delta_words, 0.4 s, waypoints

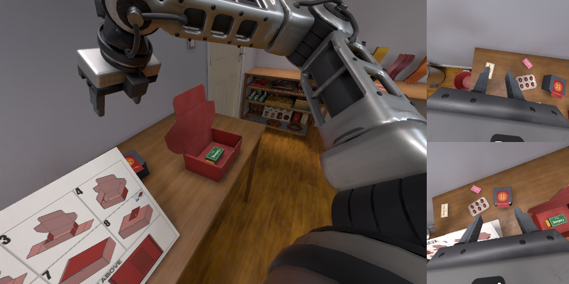R -200 130 324, -52 77 37, 58 0 81, 70. L -546 131 43, -52 77 37, 58 0 81, 35. Base. Head -39 36. Camera 490, 0 58 81, 100 0 0

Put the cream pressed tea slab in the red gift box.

R left 1 near 1 L near 1 tipaway 0 B505500475 E500500
